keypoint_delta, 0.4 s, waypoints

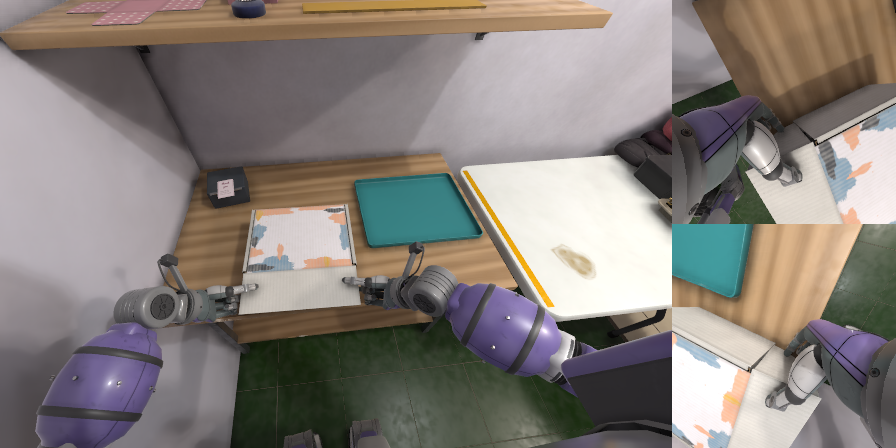R 46 601 281, -90 35 27, 40 90 15, 47, tips 15 3 124, 15 86 125, 6 44 71, -10 41 64. L -215 598 260, 80 43 41, 50 -86 -8, 46, tips 15 -4 124, 15 -87 126, 7 -44 74, -10 -40 66. Base. Head -9 52. Camera 1424, 0 78 62, 100 0 0

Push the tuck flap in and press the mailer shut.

R497494500508525502499493497t500505500i500498500m500500499r500500498 L500498500497505500502497500t499495500i500500500m500500500r500500500 B500500500 E501500
